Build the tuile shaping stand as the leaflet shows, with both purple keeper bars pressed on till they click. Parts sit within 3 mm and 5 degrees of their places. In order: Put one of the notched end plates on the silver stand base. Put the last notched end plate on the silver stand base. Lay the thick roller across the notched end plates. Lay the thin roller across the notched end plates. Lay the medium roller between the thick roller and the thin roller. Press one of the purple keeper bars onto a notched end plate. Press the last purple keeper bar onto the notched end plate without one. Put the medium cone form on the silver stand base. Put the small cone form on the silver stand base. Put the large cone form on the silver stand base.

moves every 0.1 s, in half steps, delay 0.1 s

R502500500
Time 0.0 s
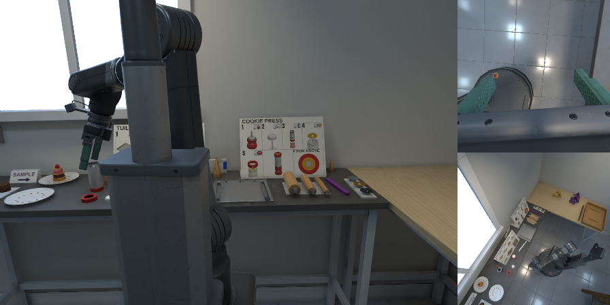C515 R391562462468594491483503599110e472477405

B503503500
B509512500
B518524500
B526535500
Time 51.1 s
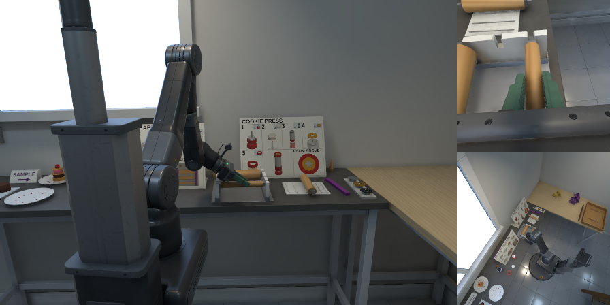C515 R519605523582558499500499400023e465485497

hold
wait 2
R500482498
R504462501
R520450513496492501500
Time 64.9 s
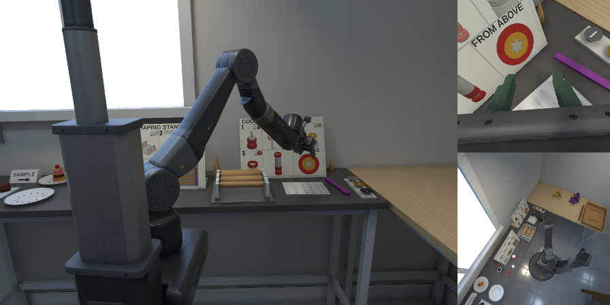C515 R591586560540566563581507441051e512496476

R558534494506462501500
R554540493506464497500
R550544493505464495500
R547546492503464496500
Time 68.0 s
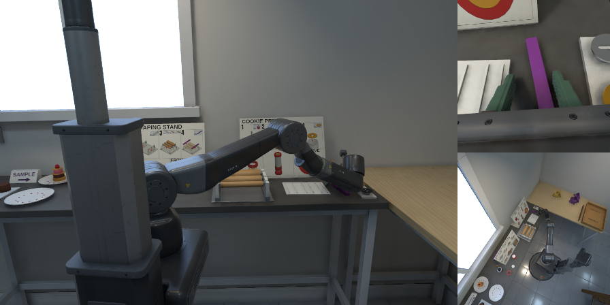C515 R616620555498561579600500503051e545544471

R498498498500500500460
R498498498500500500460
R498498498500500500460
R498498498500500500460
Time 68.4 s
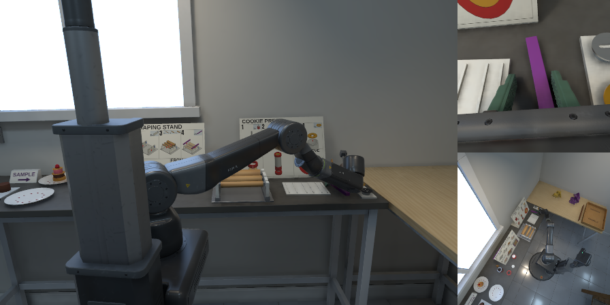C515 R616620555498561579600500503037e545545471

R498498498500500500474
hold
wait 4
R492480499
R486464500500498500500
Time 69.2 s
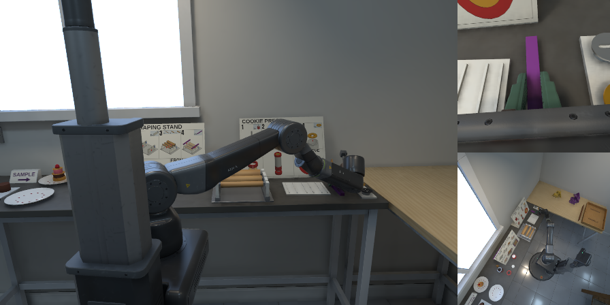C515 R616620555498561579600500503018e545545471

R467458498502498498500
R445466495501498496500
R427464494501500494500
R414462491501502494500
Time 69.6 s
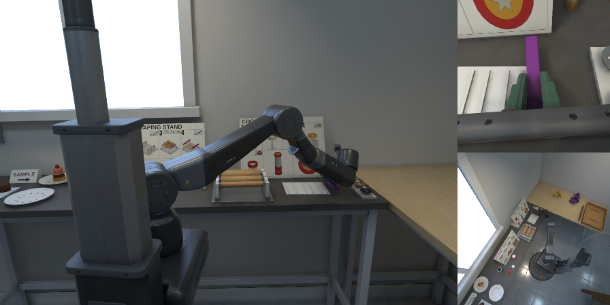C515 R608612555498561579600498504018e541533471

R404464489503502492500
R399468485501502492500
R395470486499502492500
R393470486499502492500
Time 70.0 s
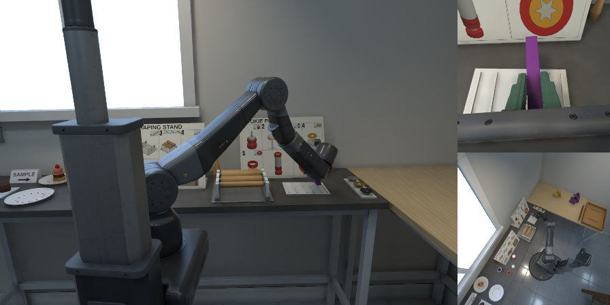C515 R585605553504560580600491502018e526507472

R393470486499502492500
R395468486499500492500
R395466484497500492500
R397466482497502492500
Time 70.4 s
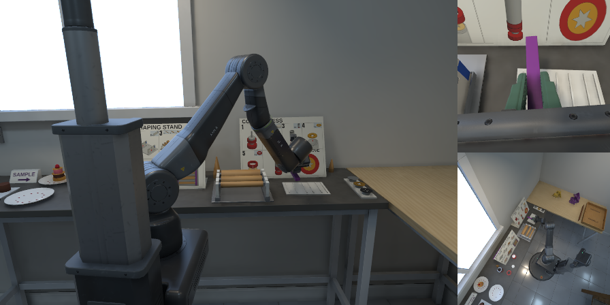C515 R566599550508560580599486501018e514496473

R399470481497502492500
R405478483497500492500
R417490485495498493500
R432504487495498495500
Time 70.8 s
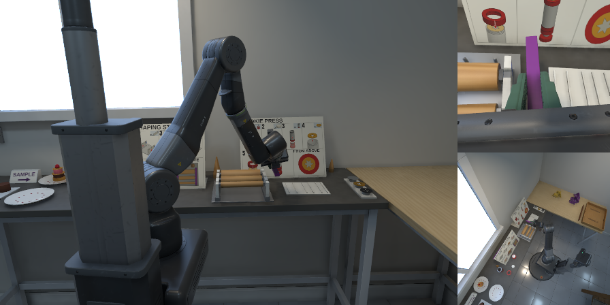C515 R545594546512561578598480500018e498483473

R452514490497498496500
R469518494498500498500
R486510498
R494502499
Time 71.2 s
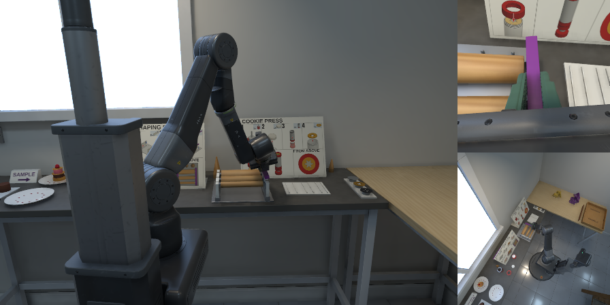C515 R536597545513563577598478501018e492481475

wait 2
R500504498500498498500
R499510496
R500510498
R498506498
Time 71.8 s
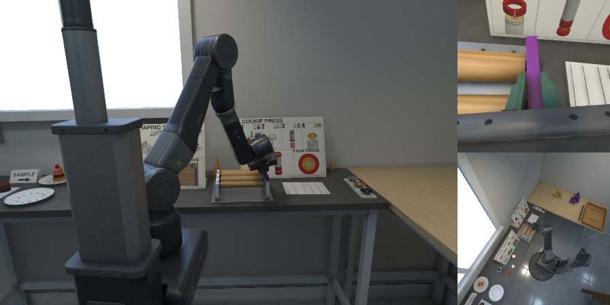C515 R536598545513563577597477502018e493482476

R500502498
R504500497
R506498499
R506498499500500502500
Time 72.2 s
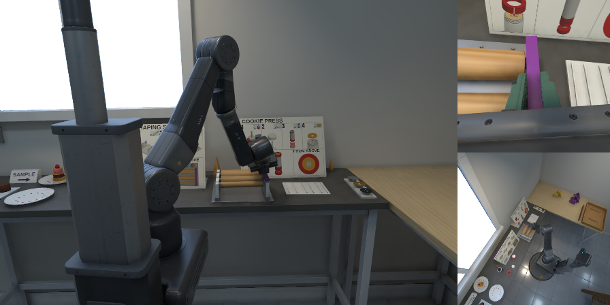C515 R537599545513563577597477502018e493482476

R504500499500502514500
R502502500500502528500
R499502496500500530500
R497502492500500526500
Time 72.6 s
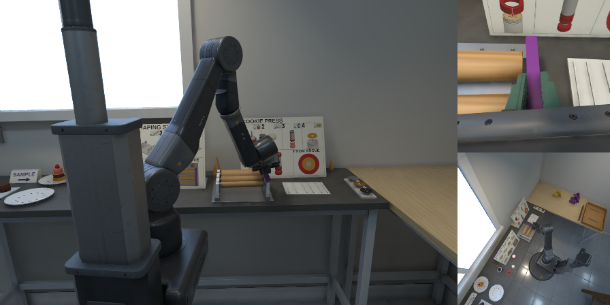C515 R538599545507564577599488501018e497483475

R495500493
R495498493501500506500
R495500495502500502500
R497502496504500499500
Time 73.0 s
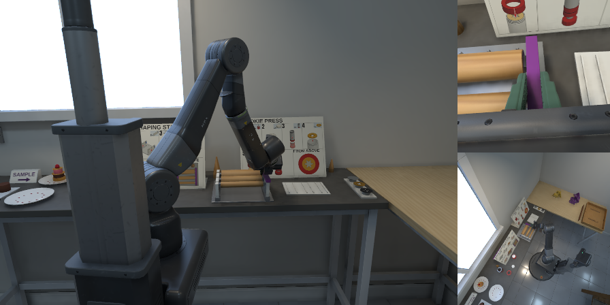C515 R538600544499564577600500501018e500485473

R497502496506500499500
R498500498
R498500500502500500500
R498504502
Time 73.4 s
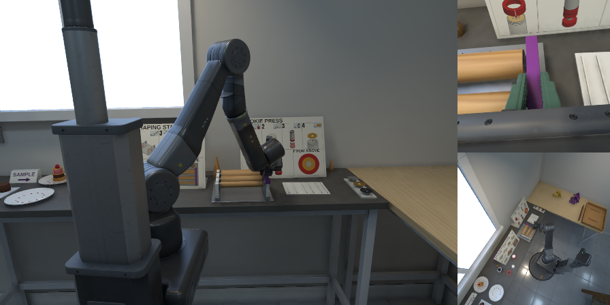C515 R538600543499562579600500501018e501485473

R498508502
R498510500
hold
hold
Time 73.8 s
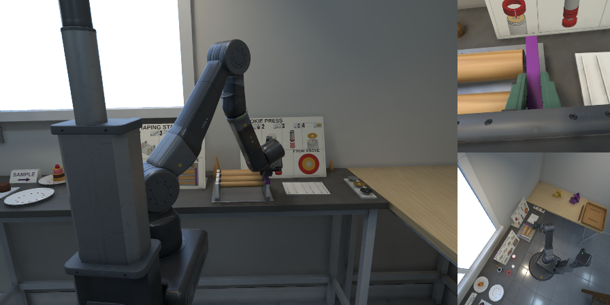C515 R538601544499561579600500501018e501486474

hold
R498504500
R498498500
R498494500
R498490500
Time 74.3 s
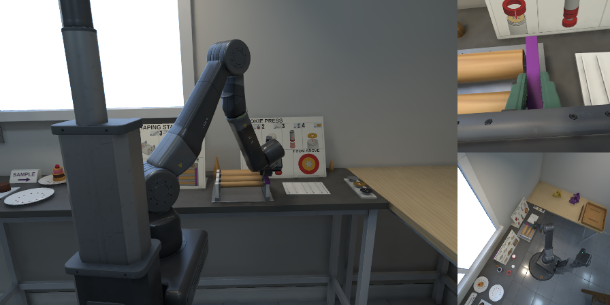C515 R538601544499561579600500501018e501486473

R498490500
hold
hold
hold
R498500498
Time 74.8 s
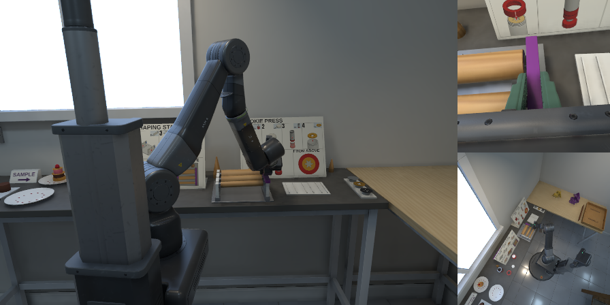C515 R538600544499562579600500501018e501485473

R498504498502500500514
R498504498502500500509
hold
hold
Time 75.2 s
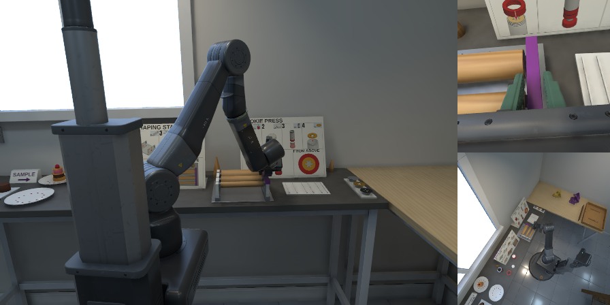C515 R538601544499561579600500501032e501486474

hold
hold
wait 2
R500482498
R502464500
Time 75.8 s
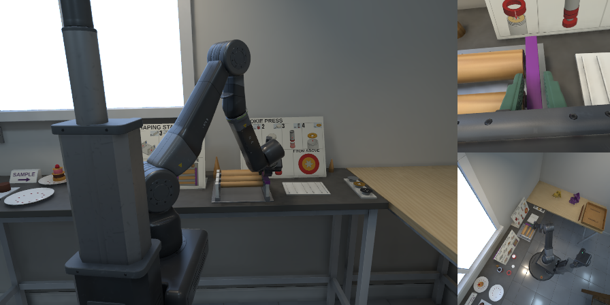C515 R538601544499561579600500501027e501486474

R502444500502498500500
R500434500504498501500
R498434498502500500500
R496442497498502498500
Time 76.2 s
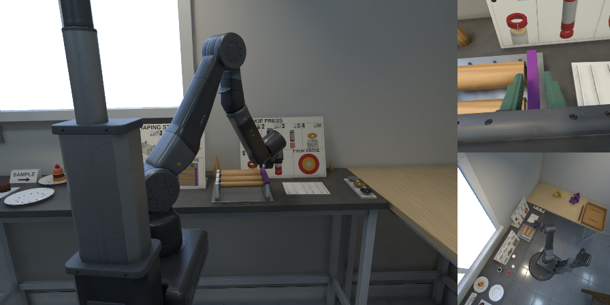C515 R538591544498560580600500502027e497481468

R496464497
hold
hold
hold
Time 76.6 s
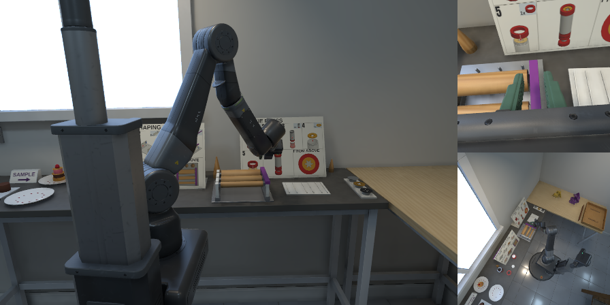C515 R538583544500561579600500501027e492477464

hold
hold
B500502500
B499509500
B497519500
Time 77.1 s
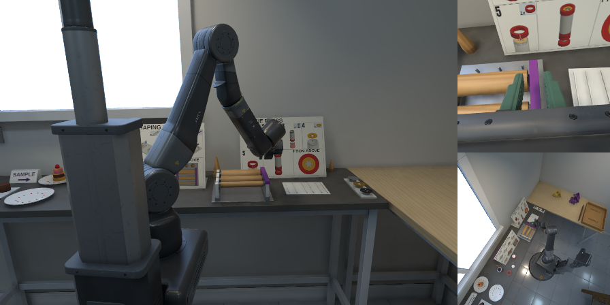C515 R537583544499561579600500501027e491477464

B496529500
B495538500
B495547500
B494554500
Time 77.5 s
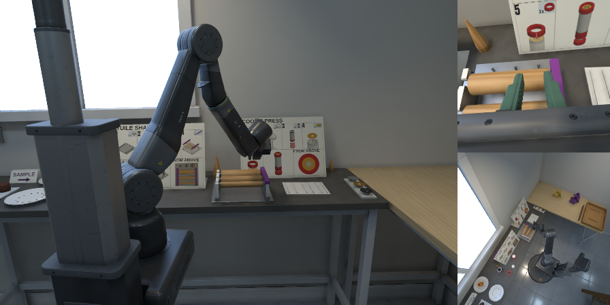C515 R524583544499561579600500501027e480476464

B493560499
B492565499
B491568500
B491569500
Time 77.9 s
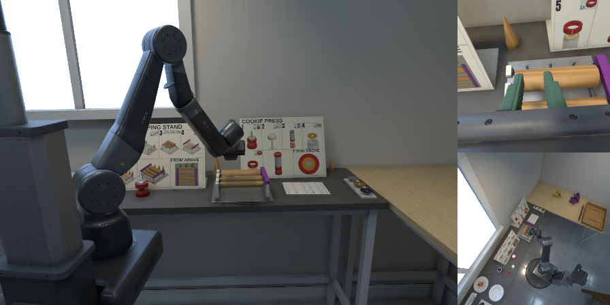C515 R498583543500561579600500501027e456477464

B491569500
B492568500
B492565500
B493561499
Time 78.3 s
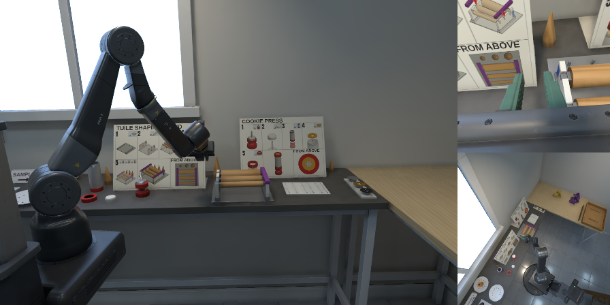C515 R468583543500561579600500501027e426477464

B493555500
B494548500
B495540500
B496531500
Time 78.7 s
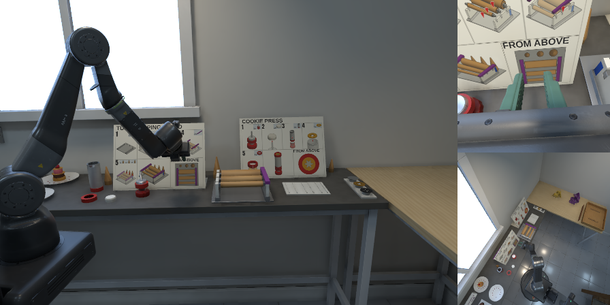C515 R444583543500561579600499501027e398477464

B497521500
B499510500
hold
hold
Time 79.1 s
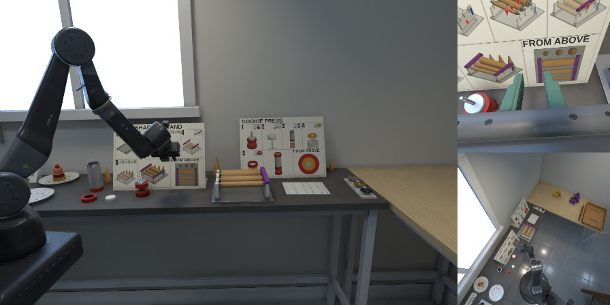C515 R438583543500561579600499501027e392477464

hold
hold
R494496499500500500508
R484486502500504500500
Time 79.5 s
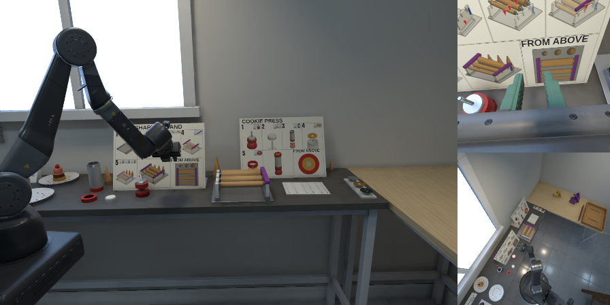C515 R438583543500561579600500501027e393477464

R469472506500506502500
R447456513499510504500
R434446517499514504500
R420444521496516503500
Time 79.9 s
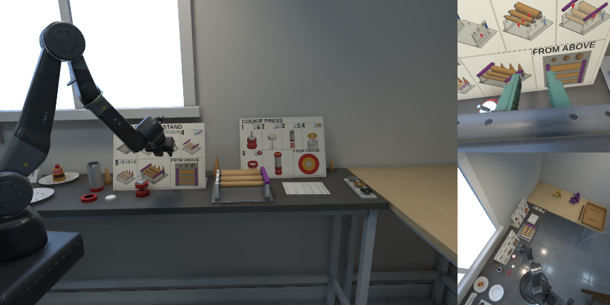C515 R431576545503561579600502495035e385473462

R414446522494516501500
R410450522494518499500
R406454521494520499500
R404460521494522499500
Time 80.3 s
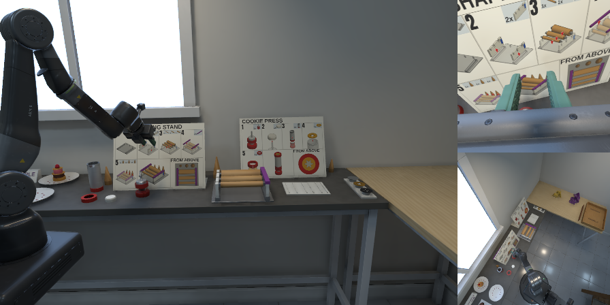C515 R413566550513564575598502482035e367466456

R406466521494522497500
R406472523495524495500
R408478524497524492500
R409486528497524492500
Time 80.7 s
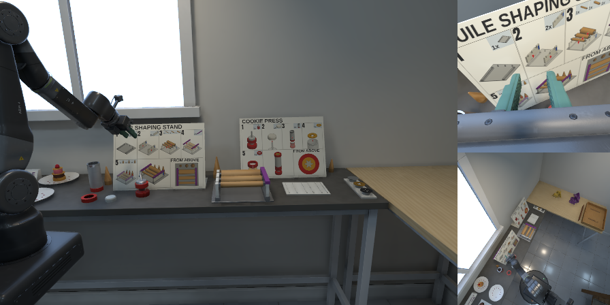C515 R393559555528567569594498465035e354463449

R409492530499526492500
R408502535499526494500
R408510537501526494500
R410522538501528494500
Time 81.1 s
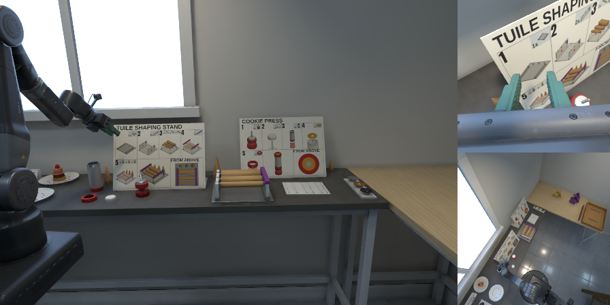C515 R371558563546565561584492446035e345464456

R415534542503528494500
R428548546503530496500
R442560548504534497500
R467568553502536498500
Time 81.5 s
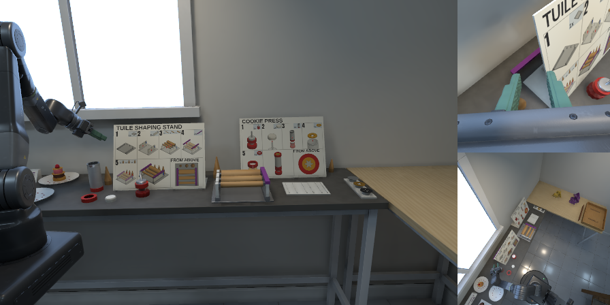C515 R356566571559562552571490430035e337469471

R491572556502536498500
R520572556504536499500
R538570555504536501500
R556564553504534501500
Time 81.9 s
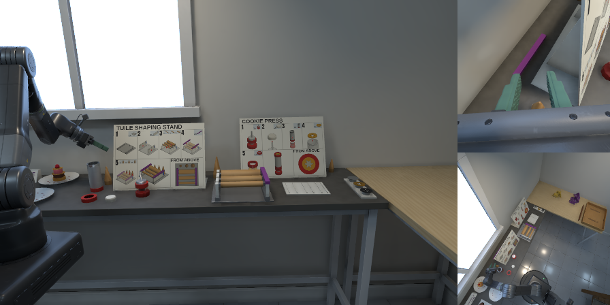C515 R356582584571561535550491414035e327484494

R563556548504532501500
R562546538504526501500
R557538531504522501500
R552532523504518499500
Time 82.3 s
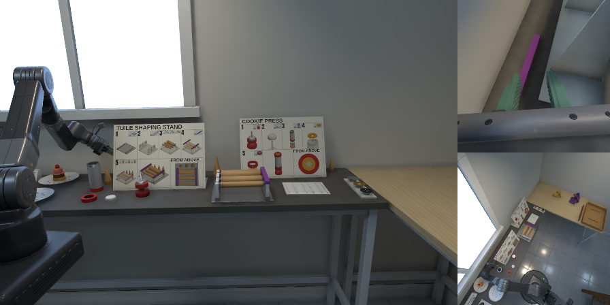C515 R368593594577561520529494405035e329498511

R549530520504516499500
R547528518504516501500
R549528518502516502500
R547528518502516502500
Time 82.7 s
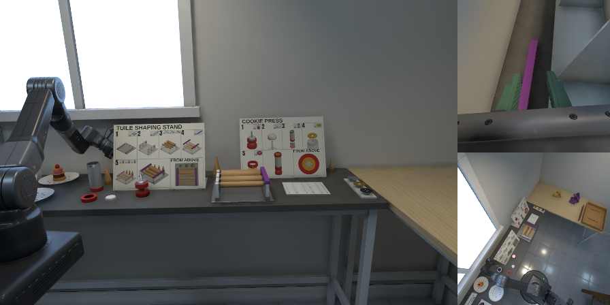C515 R379600598579561511517497401035e334508519

R547528516504516499500
R546530512504514499500
R546532510504514501500
R540528509502512502500
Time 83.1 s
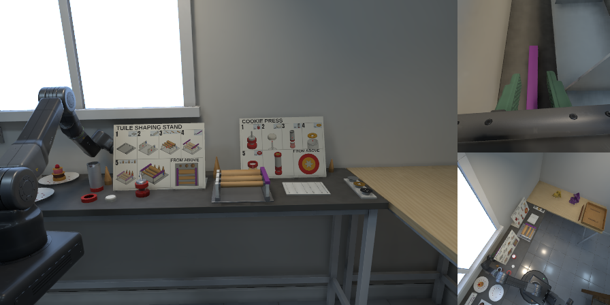C515 R389607602579561503505498400035e339517525

R531522506502508500500
R516512502502504500500
hold
hold
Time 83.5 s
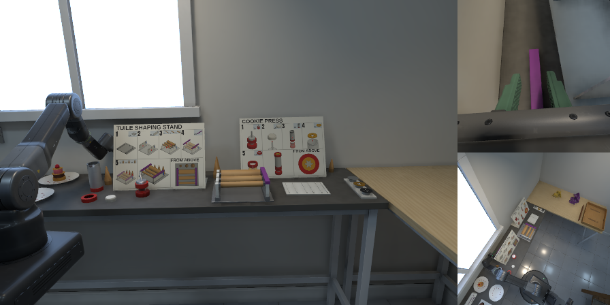C515 R394611603579561500500500400035e342523529

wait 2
R502498498
R504498497
hold
R504500497
hold
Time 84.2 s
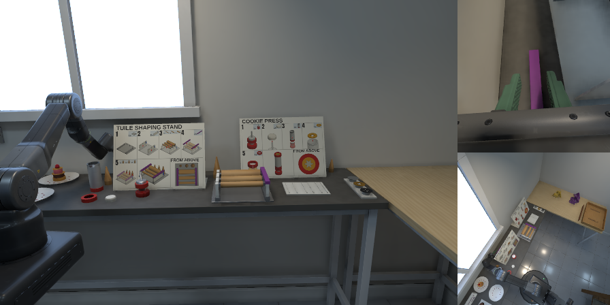C515 R394611603579561500500500400035e342523529

hold
R500498498
R500502498
R500512498
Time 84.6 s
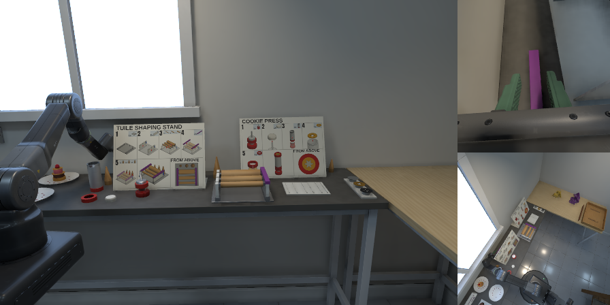C515 R395611603579561500500500400035e343523529

R501522496
R501528496500502500500
R502526498
R500522498
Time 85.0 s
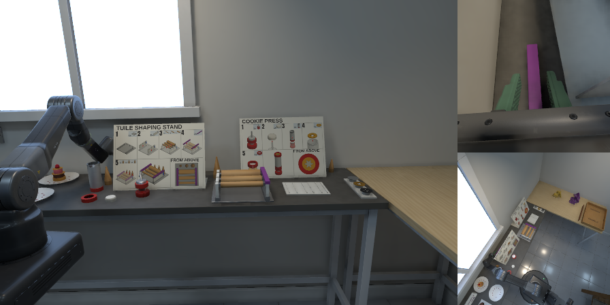C515 R395616603579561499499500400035e343525530

R500516498
R500510498
hold
hold
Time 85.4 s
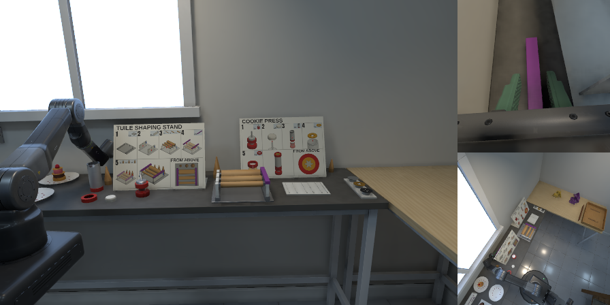C515 R395620603579561499499500400035e343528531

R500500498500500500465
hold
hold
hold
hold
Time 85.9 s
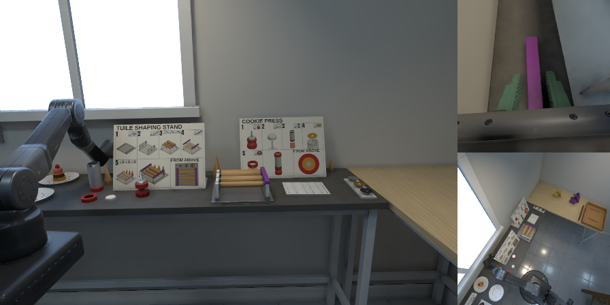C515 R394620603579561499499500400018e343528531

hold
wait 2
R497482496500498500500
R492470497498496500500
R479466495496492501500
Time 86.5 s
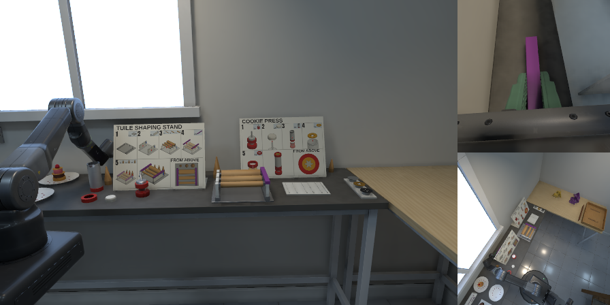C515 R394618603579561500500499400018e342527531

R469472492496488499500
R454466488496482499500
R442456486496478499500
R431442483496474501500
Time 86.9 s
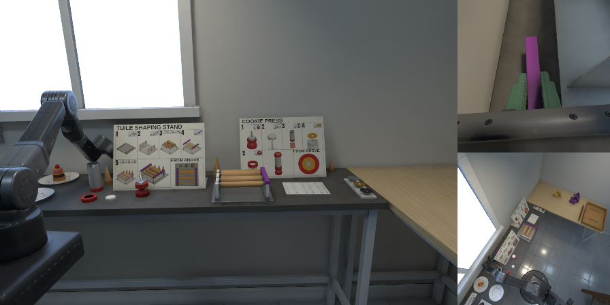C515 R386611601579561506511496401018e339520527

R423436480496472501500
R422430474498470502500
R423428470500470502500
R428426463501470504500
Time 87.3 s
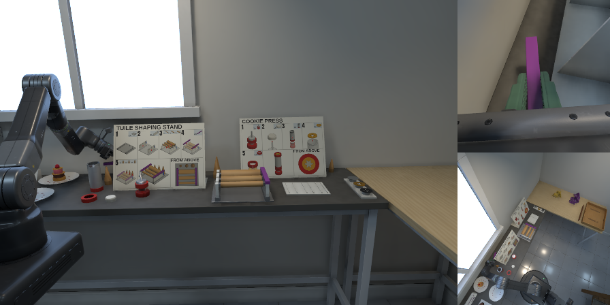C515 R368595596575561524534495406018e330500513

R430428457499470506500
R435428450499470508500
R442428445499468508500
R451430436499466510500
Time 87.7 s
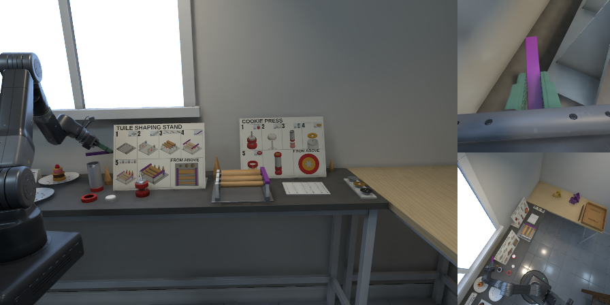C515 R354580586565565540555496417018e328484494

R456434429498466512500
R470442425498466512500
R480448424498464512500
R496456424498464512500
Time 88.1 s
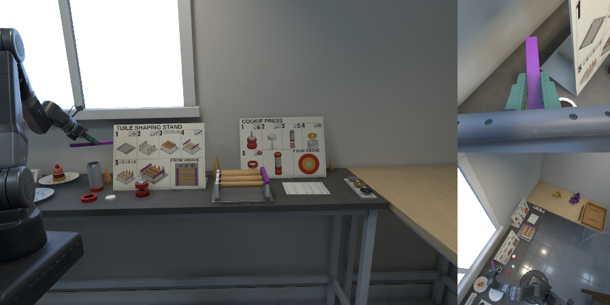C515 R346569573549570552573500431018e332472477

R510462422500466514500
R526470424502466514500
R543476428504466512500
R562482439507468509500
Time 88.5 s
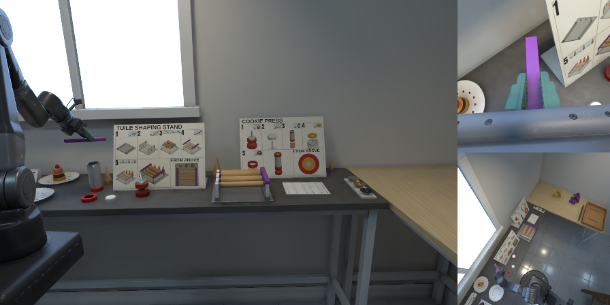C515 R351561555525573564589509455018e344462447

R580486451511472509500
R594492467513480504500
R603494482512488500500
R606500494510492501500
